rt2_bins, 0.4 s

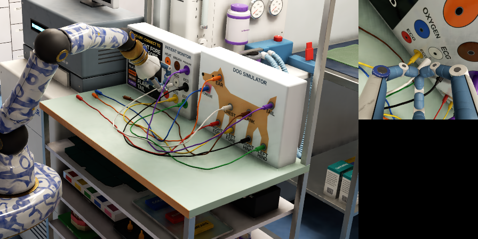R 620 -21 112, 65 -4 -76, 33 -89 33, 4, tips 0 -9 134, 10 6 131, -8 7 134. Base. Camera -543 -1580 842, 57 72 -40, 80 -60 5

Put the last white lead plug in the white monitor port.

0 132 129 133 128 128 130 253 128 128 128 128 128 128 128 128 128 128 128 128
